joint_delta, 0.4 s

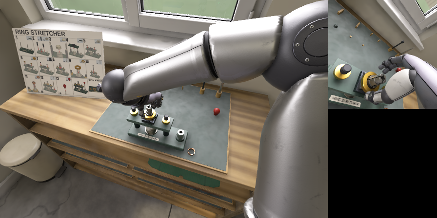R joints 145 13 48 109 105 77 -55, 466 -42 953, 2 1 -100, 65 -76 1, 54, tips 13 6 104, 20 72 105, 5 72 105, -8 35 51. Torso joints 666. Base. Head -12 49. Camera 128 -17 1337, 65 -14 -75, -21 -98 0

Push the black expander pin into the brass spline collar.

R529554490425522554390501t500500500i500500500m500500500r500499504 B500500500
